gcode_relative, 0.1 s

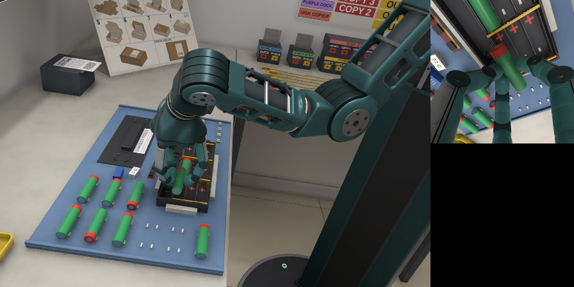R 461 -219 881, 1 0 -100, 22 98 1, 12, tips 0 -8 153, 23 13 155, -7 4 152. Base. Camera 769 194 1296, -59 -60 -54, -77 62 14

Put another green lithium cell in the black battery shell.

G91 G1 X-1.1 Y-0.2 Z0.0 A0.1 B-0.2 C0.0 S0.0
